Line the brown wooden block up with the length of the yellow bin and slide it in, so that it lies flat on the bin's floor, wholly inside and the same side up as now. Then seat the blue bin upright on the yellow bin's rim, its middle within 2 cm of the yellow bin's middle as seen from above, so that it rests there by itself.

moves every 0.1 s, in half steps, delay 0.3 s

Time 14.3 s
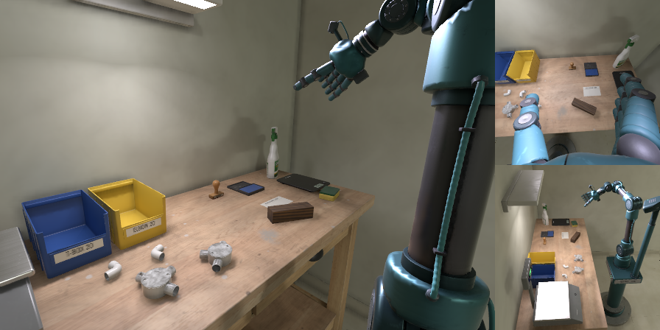C516 R549495441444560558572500569126t500424645i535574647m512574647r488574647l465574647

hold
R504510509499496496500t500503500i500496500m500496500r500496500l500496500
R509528525501492490500t500507500i500493500m500493500r500493500l500493500
R515554545501484483500t500510500i500490500m500490500r500490500l500490500
R519576557500478478500t500510499i500490499m500490499r500490499l500490499
R520592566498472475500t500509499i500490499m500490499r500490499l500490499
R519598564497470473500t500508500i500490500m500490500r500490500l500490500
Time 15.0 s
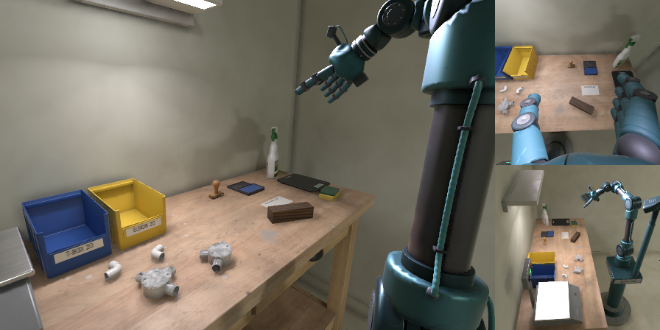C516 R550498444445562556569497572121t500429645i535568647m512568647r488568647l465568647

R513602559497468473500t500507499i500495500m500495500r500495500l500495500
R508606555498468475500t500507499i500494500m500494500r500494500l500494500
R503608548496468476500t500507499i500495500m500495500r500495500l500495500
R500610540495466477500t500499500i500498500m500498500r500498500l500498500
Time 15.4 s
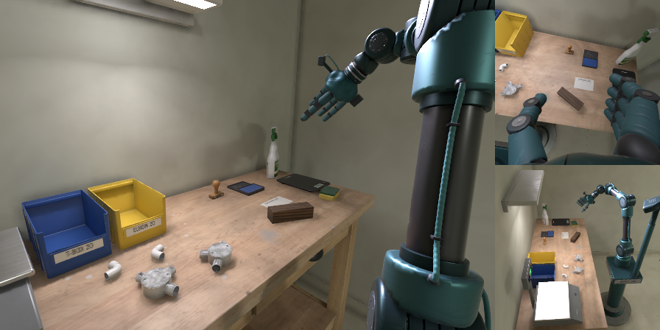C516 R554517457447572544553487584099t500439645i535555646m512555647r488555647l465555647

R496610534494464480500t500509501i500494500m500494500r500494500l500494500
R493612529492464481500t500501500i500499500m500499500r500499500l500499500
R490610521492464484500t500504500
R487610513490464485500t500507500i500498500m500498500r500498500l500498500
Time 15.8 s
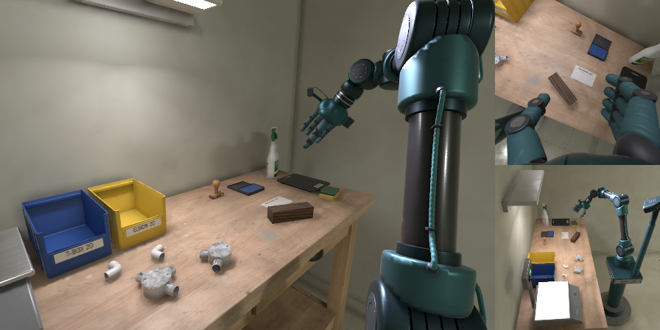C516 R554539466450581530529483594090t500443645i535551646m512551646r488551646l465551646

R487608506488464486500t500502499i500501500m500501500r500501500l500501500
R483608499488462486500
R481604493488464489500
R481598489487464492500t500499500
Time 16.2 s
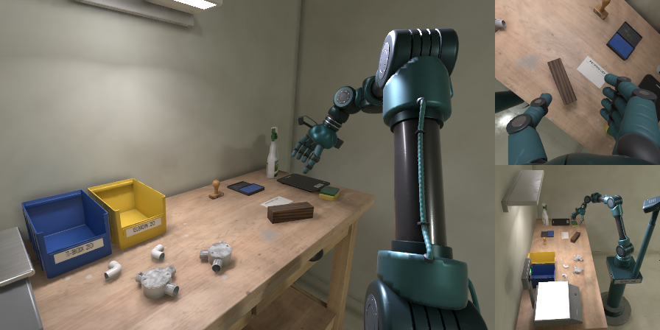C516 R552561469454588512502487599082t500448645i535549646m512549646r488549646l465549646

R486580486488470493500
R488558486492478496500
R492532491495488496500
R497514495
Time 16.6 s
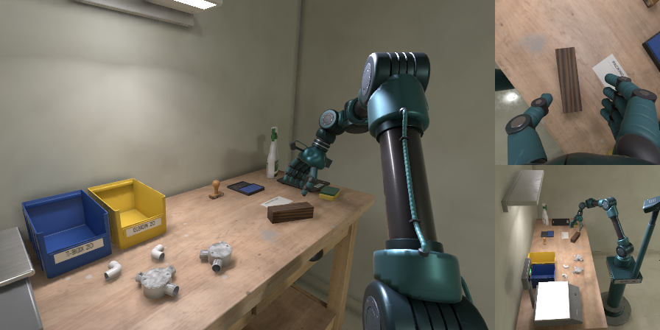C516 R548582467459591493477496597083t500448644i535550647m512550647r488550647l465550647

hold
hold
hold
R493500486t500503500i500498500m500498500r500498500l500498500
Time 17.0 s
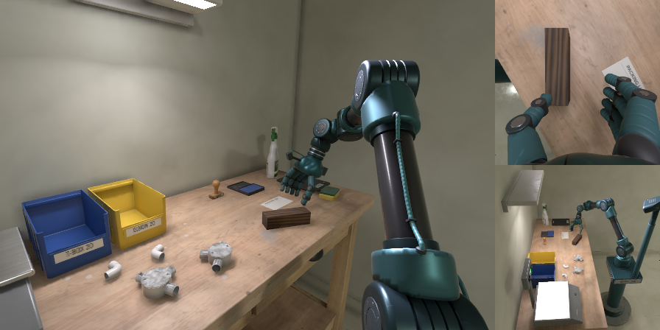C516 R547588465462592487469500595084t500448644i535550647m512550647r488550647l465550647

R486502468502502499500t500504500
R478500452t500511500i500496500m500496500r500496500l500496500
R476500446501504497500t500499500i500499500m500499500r500499500l500499500
R480500451t500506500i500497500m500497500r500497500l500497500
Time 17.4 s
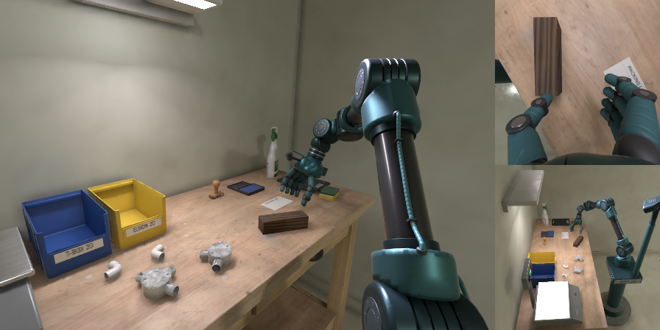C516 R546588463462592488469500595083t500448644i535549646m512549646r488549646l465549646

R486502464t500497500i500499500m500499500r500499500l500499500
R492502481t500499500i500500501m500500501r500500501l500500501
Rt500498500i500501500m500501500r500501500l500501500
hold
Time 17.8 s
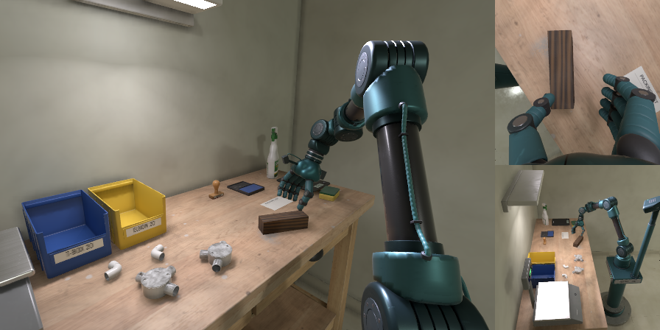C516 R543588454463592489472500596076t500453645i535547646m512547646r488547646l465547646

hold
R493500486
R487500473
R483498468502500499500
R487500473501498497500
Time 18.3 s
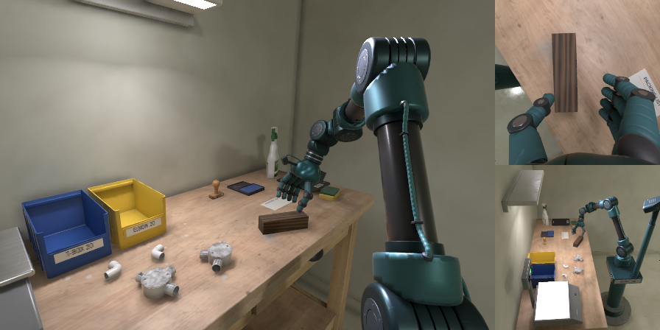C516 R542588452463592489471500596077t500451645i535547647m512547647r488547647l465547647

R491500482
hold
hold
hold
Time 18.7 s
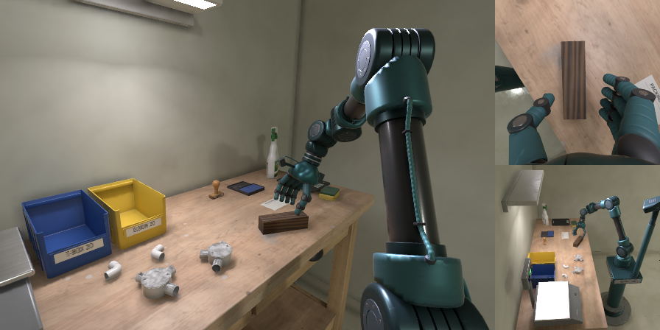C516 R539588446464593489471500596077t500451645i535547647m512547647r488547647l465547647

R493516497t500503500i500496500m500496500r500496500l500496500
R487536494t500505500i500495500m500495500r500495500l500495500
R481548493i500495500m500495500r500495500l500495500
R482550495t500503500i500496500m500496500r500496500l500496500
R482546495t500502500
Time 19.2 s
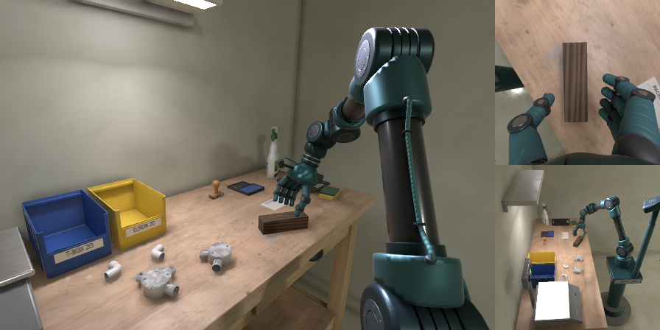C516 R538590446464593489470500596075t500452645i535546647m512546647r488546647l465546647

R485538496t500502500
R491522497t500508499i500497500m500497500r500497500l500497500
Rt500502500i500499500m500499500r500499500l500499500
hold
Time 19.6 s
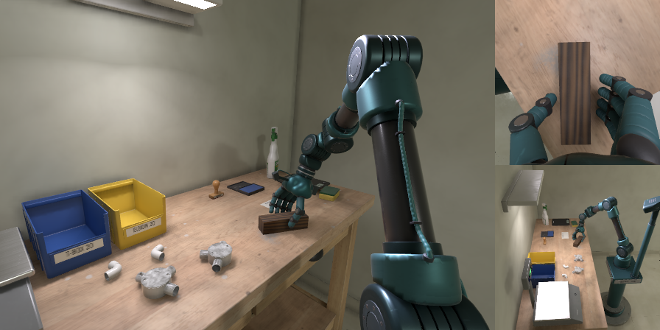C516 R534600444464593489470500596068t500455645i535541647m512541647r488541647l465541647

hold
Rt500502500i500498500m500498500r500498500l500498501
Rt500505500i500495500m500495500r500495500l500495501
hold
Rt500505500i500495500m500495500r500495500l500495500
